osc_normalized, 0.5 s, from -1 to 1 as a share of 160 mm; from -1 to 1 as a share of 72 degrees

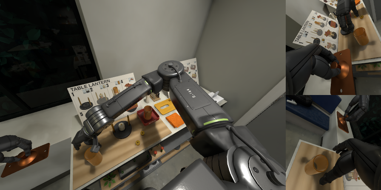R 392 80 157, 0 -1 -100, 44 90 -1, 79, tips 13 -7 104, 18 85 106, 3 85 105, -11 85 102, -23 83 88. L 449 281 201, 0 0 -100, -49 87 0, 10, tips 13 -27 104, 20 -49 106, 6 -50 105, -9 -36 47, -18 -35 43. Base. Camera 128 -38 591, 67 -38 -64, -49 -87 0

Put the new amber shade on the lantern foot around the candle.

[-0.006, 0.016, -0.081, 0.000, 0.000, 0.000, -0.94, 0.000, 0.000, 0.000, 0.000, 0.000, 0.000, 0.000, 0.000, 0.000, 0.000, 0.000, 0.000, 0.000, 0.000, 0.000, 0.001, -0.004, 0.001, -0.002, 0.000, 0.000, 1.00, 0.000, 0.000, 0.000, 0.000, 0.000, 0.000, 0.000, 0.000, 0.000, 0.000, 0.000, 0.000, 0.000, 0.000, 0.000, 0.000, 0.000, 0.000]
